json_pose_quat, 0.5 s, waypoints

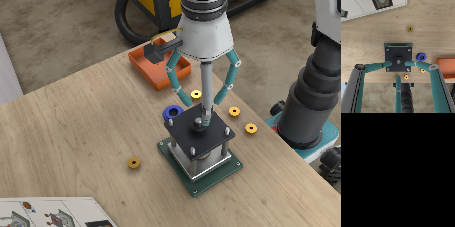R 553 96 174, -1 1 -100, -49 -87 0, 47, tips 0 -30 199, 26 15 199, -26 15 199. Camera 750 373 594, -26 -56 -79, -86 51 -8
{"arm": {"position": [0.553, 0.096, 0.174], "rotation": [0.001, -0.967, 0.253, 0.006], "gripper": 0.047, "thumb": [0.000, -0.030, 0.199], "index": [0.026, 0.015, 0.199], "middle": [-0.026, 0.015, 0.199]}}

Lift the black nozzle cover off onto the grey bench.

{"arm": {"position": [0.563, 0.095, 0.123], "rotation": [0.002, -0.967, 0.253, 0.002], "middle": [-0.025, 0.015, 0.199]}}
